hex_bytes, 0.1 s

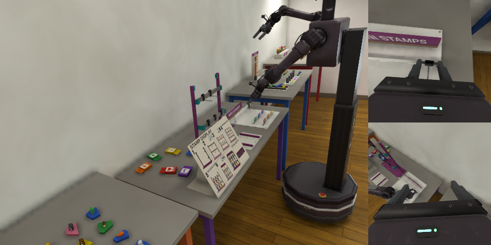R 600 219 2196, -74 66 -7, -13 -4 99, 110. L 482 722 2001, -48 81 32, 56 0 83, 42. Base. Camera 800, -4 39 92, 99 11 0

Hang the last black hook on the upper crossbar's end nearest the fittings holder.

8008008008008008000007FC7FE7FC800800800FC7800800800
